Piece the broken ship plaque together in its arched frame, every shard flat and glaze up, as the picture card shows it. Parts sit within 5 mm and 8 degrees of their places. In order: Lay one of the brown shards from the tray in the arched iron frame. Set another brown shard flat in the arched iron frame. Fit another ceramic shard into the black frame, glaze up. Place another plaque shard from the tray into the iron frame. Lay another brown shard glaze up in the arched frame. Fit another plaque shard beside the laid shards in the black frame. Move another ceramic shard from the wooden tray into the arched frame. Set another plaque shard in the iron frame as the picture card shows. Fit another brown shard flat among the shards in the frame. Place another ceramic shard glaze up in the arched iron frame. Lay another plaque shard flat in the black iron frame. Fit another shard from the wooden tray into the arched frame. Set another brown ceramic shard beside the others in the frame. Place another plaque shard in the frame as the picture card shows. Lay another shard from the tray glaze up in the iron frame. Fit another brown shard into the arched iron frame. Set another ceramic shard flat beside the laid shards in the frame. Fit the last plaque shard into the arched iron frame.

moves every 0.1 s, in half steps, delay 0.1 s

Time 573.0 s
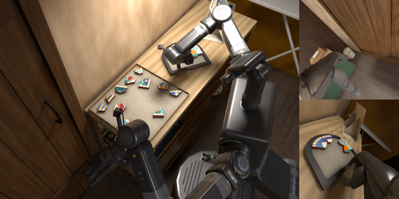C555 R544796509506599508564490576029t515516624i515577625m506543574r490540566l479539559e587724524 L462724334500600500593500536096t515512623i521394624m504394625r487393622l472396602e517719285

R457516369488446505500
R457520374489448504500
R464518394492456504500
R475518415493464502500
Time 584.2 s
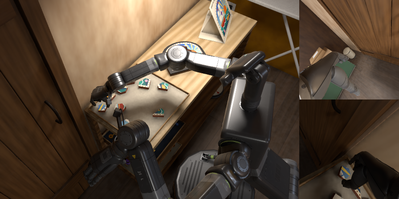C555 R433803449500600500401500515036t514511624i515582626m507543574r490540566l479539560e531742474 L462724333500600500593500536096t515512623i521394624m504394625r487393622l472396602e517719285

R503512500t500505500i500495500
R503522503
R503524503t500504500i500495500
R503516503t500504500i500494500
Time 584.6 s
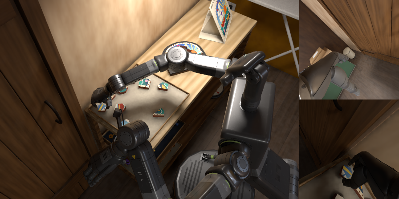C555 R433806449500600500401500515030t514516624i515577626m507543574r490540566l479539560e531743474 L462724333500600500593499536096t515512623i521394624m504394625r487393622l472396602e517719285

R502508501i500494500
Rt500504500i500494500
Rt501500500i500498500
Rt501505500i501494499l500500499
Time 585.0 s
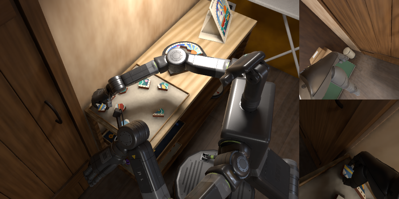C555 R433808449500600500401500515025t515518624i515572626m507543574r490540566l479539560e531745473 L462724333500600500593499536096t515512623i521394624m504394625r487393622l472396602e517719285

Rt501509499i501490498m500500497r500500497l500500497
Rt500511498i501489497l501500497
Rt500512498i501488498m500500497r500500497
R504496501t500512498m500500497r500500497l501501497
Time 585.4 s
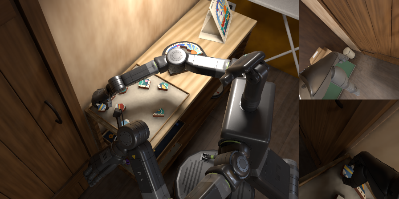C555 R433808449500600500401500515023t515519624i515570625m507543571r490540563l479539557e531745473 L462724333500600500593499536096t515512623i521394624m504394625r487393622l472396602e517719285

R504490501i502488498m500500497
R503480503t501513498m500500497r500500497l500500498e498484499
R502460501m500500497r500500497l500500498
R506444502i501487497m500500497l500500498
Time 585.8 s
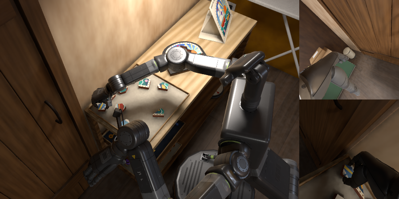C555 R433806449500600500401500516023t515519624i515571626m507543568r491540560l479540554e531743474 L462724333500600500593499536096t515512623i521394624m504394625r487393622l472396602e517719285

R520442514500506500500m500500497r499501498
R535450530500516500500
R559470551500528500500m500501498r500501498l500501499
R579486567500536500500e543460573
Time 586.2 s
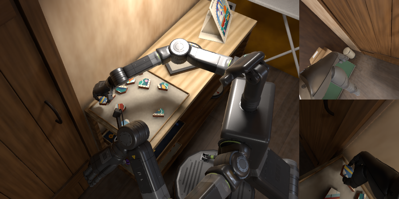C555 R438795453500600500403500523023t515519624i515570626m507544564r490541558l479540552e533736480 L462724333500600501593499536096t515512623i521394624m504394625r487393622l472396602e517719285

R592496581500542500500e551464575
R599498584498546499500m500501499r499501499l500501499e555468571
R602498587498548499500
R602500587501548498500
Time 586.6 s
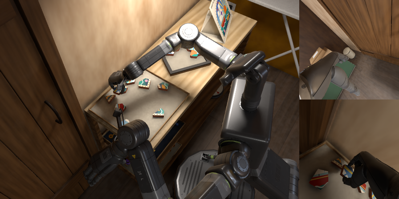C555 R457794470499600500415500552024t515519624i515570626m507545563r490542556l478541551e544728496 L462724333500600500593499536096t515512623i521394624m504394625r487393622l472396602e517719285

R599498587501548498500
R601498586500548497500e564488552
R602498587500548497500e565488547
R602498587500548497500e569492546
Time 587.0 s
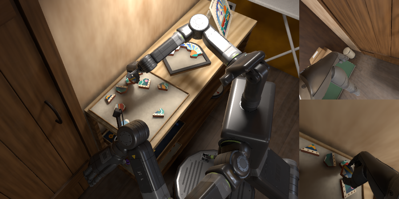C555 R478794489499600500438500578024t515519624i515570626m507545562r490542556l478542551e557725509 L462724333500600500593499536096t515512623i521394624m504394625r487393622l472396602e517719285

R602502590500548497500e569502543
R601498588500548500500e570504538
R602502587500550497500e574508537
R602498587500550497500e575510532
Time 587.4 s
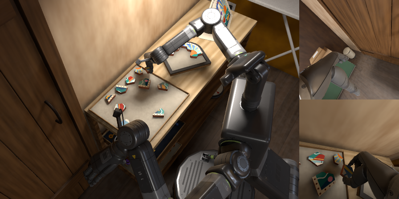C555 R499794508499600500469500595024t515519624i515570626m507545562r490542556l478542551e573725519 L462724333500600500593499536096t515512623i521394624m504394625r487393622l472396602e517719285

R599498587501548498500e578514529
R602500587501548498500e579516525
R601502586498548499500e577518521
R602506587498548499500e578520516
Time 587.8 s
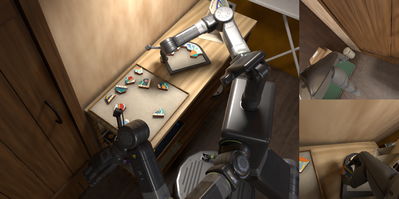C555 R520794527500600500504500600024t515519624i515570626m507545562r490542556l478542551e590728526 L462724334500600500593500536096t515512623i521394624m504394625r487393622l472396602e517719285

R599512584501546498500e572524511
R592514581501544498500e564524508
R579514567501538498500e553520503
R562512550500530500500e540514502
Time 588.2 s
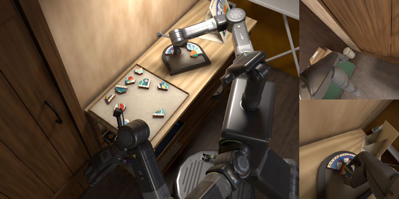C555 R540797545500600500537500593024t515519624i515570626m507545562r490542556l478542551e606733528 L462724334500600500593500536096t515512623i521394624m504394625r487393622l472396602e517719285

R539506531500518500500
R518502516501508498500
R505498504
R501498498
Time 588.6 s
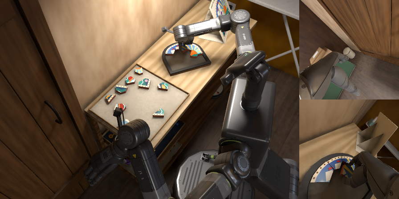C555 R547799551500600500548500588024t515519624i515570626m507545562r490542556l478542551e612735529 L462724334500600500593500536096t515512623i521394624m504394625r487393622l472396602e517719285

R501498498500500500500
hold
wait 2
R498498499498504496500t501510499i502490498r500501500
R497502500498506493500t500508499i501492498
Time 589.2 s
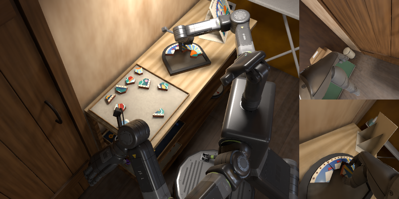C555 R547799551501600500548500588024t515519624i515570626m507545562r490542556l478542551e612735529 L462724334500600500593500536096t515512623i521394624m504394625r487393622l472396602e517719285

R497508500t500507499i501493499m500499501r500501501l500500501
R500514500500502497500t500506499i500494499m500499502r500500502
R503518500i501495499m500499503r500499502l501499502
R503518500t501505499m500500503r500499502l501499502
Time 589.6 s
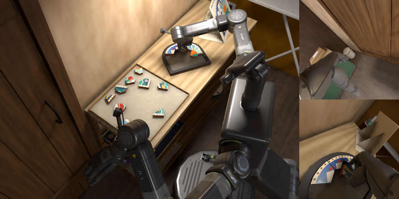C555 R546802551504600499550499586024t514519625i515571626m507544564r490543557l478541552e609734529 L462724334500600500593500536096t515512623i521394624m504394625r487393622l472396602e517719285

R501514498m500500503r500499502l501499502
R501510498i500495499m500500503r500499502l500500502
R501504498t500505499l500500502
R501502498i500496499r500500502
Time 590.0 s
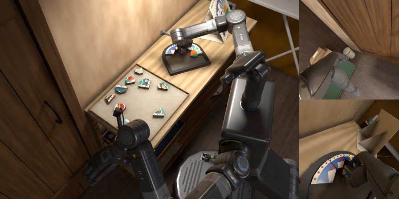C555 R547805551504600499550499586024t515518624i515571626m507544568r490541560l478540554e608735529 L462724334500600500593500536096t515512623i521394624m504394625r487393622l472396602e517719285

Rm500500501
Rt500504500
Rm500500501l501499501
hold
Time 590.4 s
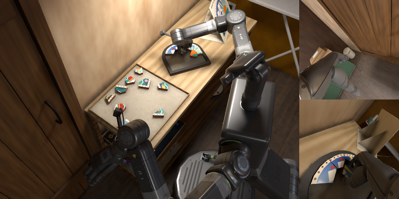C555 R547806551504600499550499586024t515518624i515571625m507544569r490541561l478540555e608735529 L462724334500600500593500536096t515512623i521394624m504394625r487393622l472396602e517719285

Rt500503500i500497500
R502492494508500496500t500501500i500499500l500501500
R505488491516500490500t500499500i500501500
R503488490522500487500t500499500i500501500l500501499
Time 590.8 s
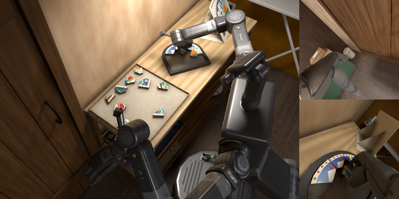C555 R547805551506600503550495586025t515518625i515572626m507544569r490541562l479540556e607735529 L462724334500600500593500536096t515512623i521394624m504394625r487393622l472396602e517719285

R501492493522500487500t500498500i500502500
R505496504t500497500i500505500m500500501r500500501l500499500
R508496515t500499500m500500503r500500502l500500502
R510498522500500500500m500500503r500499503l500500502
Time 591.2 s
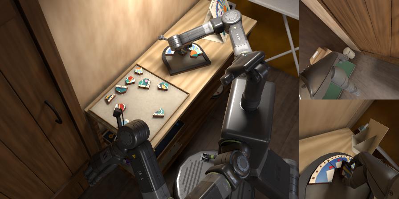C555 R548804551513598514549481585030t514515625i515575626m507544570r490541562l478540556e603735529 L462724333500600500593500536096t515512623i521394624m504394625r487393622l472396602e517719285

R509498521r500500502l500500502
R507498514r500499501
R504498508e500494500
Rt500503500l501499501
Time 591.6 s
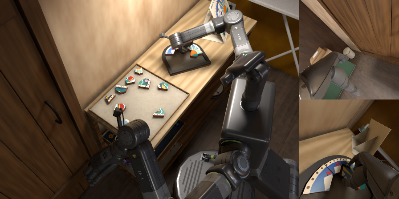C555 R549804555513598514549481585031t515514625i515577626m507544572r490540565l478540558e605735529 L462724334500600500593500536096t515512623i521394624m504394625r487393622l472396602e517719285

hold
R503498500t501503499
hold
hold
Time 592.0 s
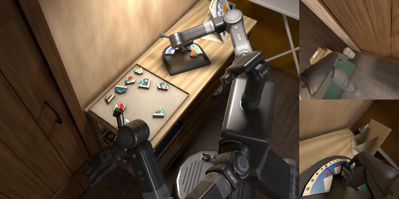C555 R549804555513598514549481585030t515516624i515577626m507544572r490540565l479539559e604734529 L462724334500600500593500536096t515512623i521394624m504394625r487393622l472396602e517719285

hold
Rt499502500
hold
R503498500
hold
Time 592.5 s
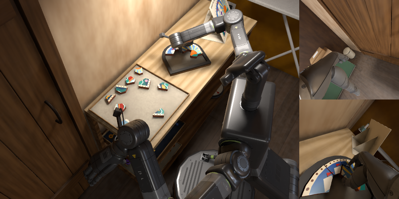C555 R549804555513598514549481585029t516516624i515577626m507544572r490540565l479539559e604734529 L462724334500600500593500536096t515512623i521394624m504394625r487393622l472396602e517719285

hold
R503496500t498501500i500501500
R503494500
R503490500t498501500
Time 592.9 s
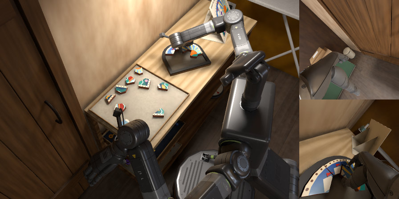C555 R549804555513598514549481585030t515516624i515578626m507544572r490540565l479539559e605734529 L462724334500600500593500536096t515512623i521394624m504394625r487393622l472396602e517719285

R501484498
R501480498t499501500
R501480498
R501484498t501499500m500500501r500500501
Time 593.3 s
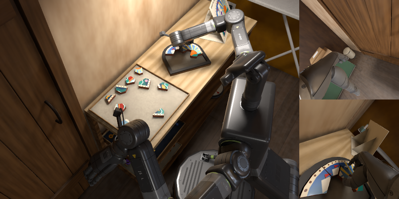C555 R549801555513598514549481585030t514516624i515578626m507544572r490540565l479539559e606734529 L462724334500600500593500536096t515512623i521394624m504394625r487393622l472396602e517719285

R501488498
Rm499500502l500500501
hold
hold
R508498499
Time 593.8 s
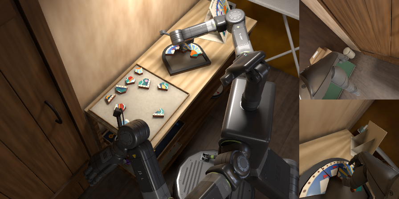C555 R550799555513598514549481585031t515515624i515578626m506544574r490540566l479539560e606734529 L462724334500600500593500536096t515512623i521394624m504394625r487393622l472396602e517719285

R517500501502500501500
R533502502502500504500
R544504504503498505500
R537502503
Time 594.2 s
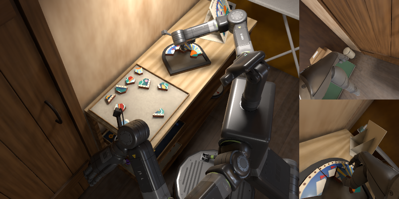C555 R553799556512598515549481585031t515515624i515578626m506544574r490540566l478539560e610735529 L462724334500600500593500536096t515512623i521394624m504394625r487393622l472396602e517719285

R523502501500500503500
R510508501
R503516500
R500516500
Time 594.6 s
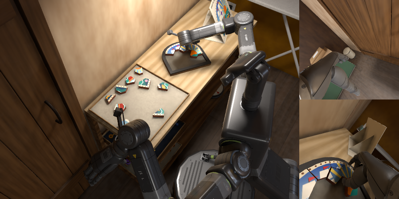C555 R558801556509598516549482585031t515515624i515578626m506544574r490540566l478539560e617738528 L462724334500600500593500536096t515512623i521394624m504394625r487393622l472396602e517719285

R500510500
R499504502
R496500505
R495498503
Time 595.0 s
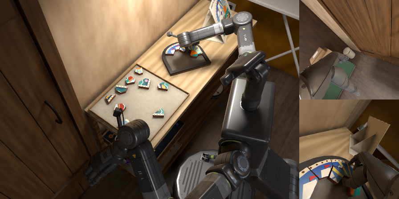C555 R558804557509598516549482585031t515515624i515578626m506544574r490540566l478539560e616738528 L462724334500600500593500536096t515512623i521394624m504394625r487393622l472396602e517719285

R496498502
hold
R500496500
R501492498
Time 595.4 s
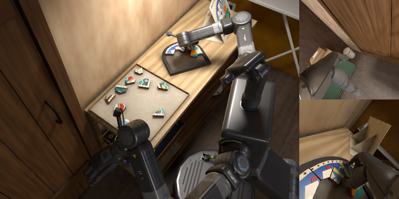C555 R557804557509598515549482585031t515515624i515578626m506544574r490540566l478539560e616738529 L462724334500600500593500536096t515512623i521394624m504394625r487393622l472396602e517719285

R503488497
R503480497
R501474498
R493480496495500503500
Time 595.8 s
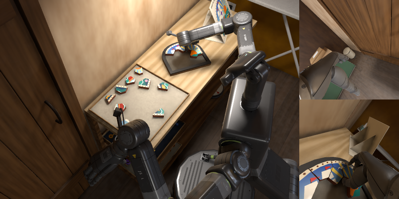C555 R557801557509598515549482585031t515515624i515578626m506544574r490540566l478539560e616738528 L462724334500600500593500536096t515512623i521394624m504394625r487393622l472396602e517719285

R481488494488500508500
R474492494485500511500
R472492492482500511500
R477492493485500508500
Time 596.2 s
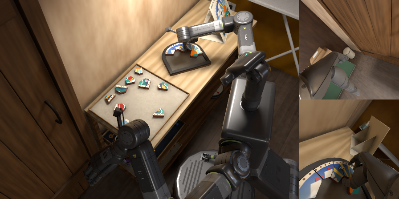C555 R554799556505600508550490586031t515515624i515578626m506544574r490540566l478539560e616737528 L462724334500600500593500536096t515512623i521394624m504394625r487393622l472396602e517719285

R485494495489500507500
R493496496
hold
hold
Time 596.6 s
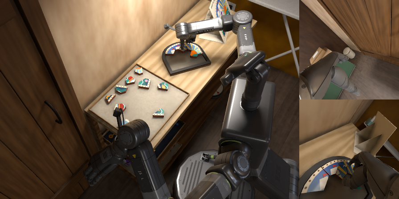C555 R550798555500600500550500586031t515515624i515578626m506544574r490540566l478539560e615736529 L462724334500600500593500536096t515512623i521394624m504394625r487393622l472396602e517719285

hold
R497498497500496500500t500496500i500504500
R488496492500488500500
R466494479500468500500
R443492465500448500500
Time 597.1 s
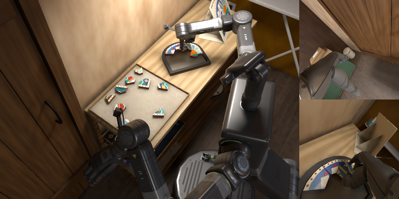C555 R549798554500600500547500588035t515513624i515581626m506544574r490540566l478539560e615736529 L462724334500600500593500536096t515512623i521394624m504394625r487393622l472396602e517719285

R421492454500430500500
R408492445500418500500
R399494440502410501500
R397496439500408503500e470488501
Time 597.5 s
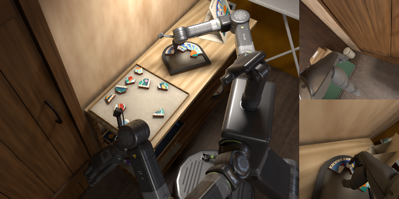C555 R533797545501600500501500600036t515512624i515582626m506544574r490540566l478539560e611735529 L462724334500600500593500536096t515512623i521394624m504394625r487393622l472396602e517719285

R399498440499408502500e469484500
R399498443499408502500e463488497
R397502442499406502500e456492496
R399506440500408503500e447492494
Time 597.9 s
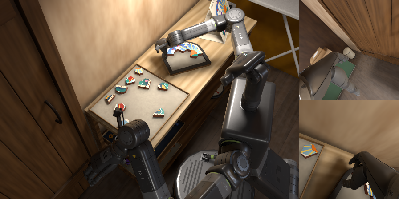C555 R511797532501600500437501578036t515512624i515582626m506544574r490540566l478539560e603732528 L462724334500600500593500536096t515512623i521394624m504394625r487393622l472396602e517719285

R400512441500410503500
R405518445499414502500
R418520454499426502500
R436516464499444504500
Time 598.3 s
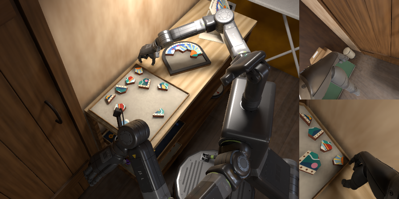C555 R490800519501600500403501523036t515512624i515582626m506544574r490540566l478539560e589732526 L462724334500600500593500536096t515512623i521394624m504394625r487393622l472396602e517719285

R461510478499464504500
R482502490499482502500
R496498499
hold
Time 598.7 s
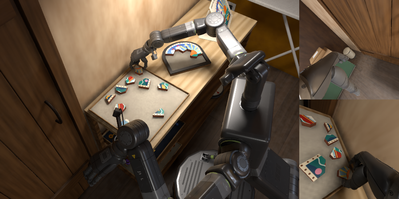C555 R481802514500600500400500493036t515512624i515582626m506544574r490540566l478539560e580735524 L462724334500600500593500536096t515512623i521394624m504394625r487393622l472396602e517719285

hold
hold
R501512498500498500500t500506500i500495500
R503524500502496501500e493508499
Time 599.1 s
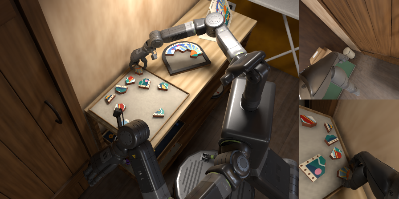C555 R481803514500600500400500493036t515512624i515582626m506544574r490540566l478539560e580735524 L462724333500600500593500536096t515512623i521394624m504394625r487393622l472396602e517719285

R503524500i500495500e493508499
R503516500500498500500t500504500i500494500e496504499
R501506498t500503500i500494500
Rt500503500i500494500
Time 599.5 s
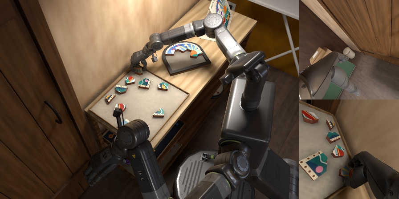C555 R481808514500600500400500491027t515518624i515575626m506544574r490540566l478539560e579736524 L462724334500600500593500536096t515512623i521394624m504394625r487393622l472396602e517719285

R503500500t500501500i500497500
Rt501506499i501493499m500500498r500500499l500500499
Rt501511498i501489497m501500497r500500497l501500497
Rt501511498i501488497
Rt501512498i501488497m500500497r500500497l501501497
Ri501488498m500500497r500500497l501500497
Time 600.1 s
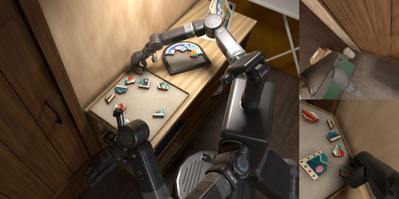C555 R481808514500600500400500491024t515519624i515573625m507544572r490540563l479539557e579737523 L462724334500600500593500536096t515512623i521394624m504394625r487393622l472396602e517719285

R500490500m500500497l500500498
R502480501m500500497r500500497l500500498
R503460500
R506444500500502500500m500500497r500501497l500501498
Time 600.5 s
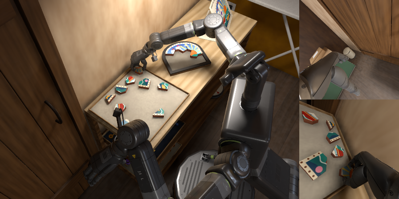C555 R481806514500600500400500491024t515519624i515573625m506544568r490540560l479540554e579736524 L462724334500600500593500536096t515512623i521394624m504394625r487393622l472396602e517719285

R517440504500514500500
R536450513500530500500m500500497l500501498
R563472525500548500500r500501499
R583488532500564500500e578502516
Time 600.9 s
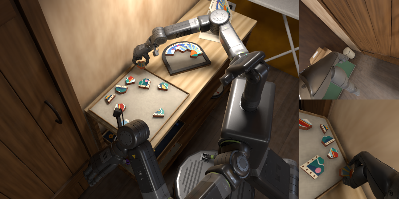C555 R486795516500600500400500506024t515519624i515573625m506544564r490541557l478541552e585731525 L462724333500600500593500536096t515512623i521394624m504394625r487393622l472396602e517719285

R598496539500578500500t500512498m500501499r499501499l500501499e579512515
R610496544500590500500e577510511
R614498545500594500500
R616498546500594500500r500502499
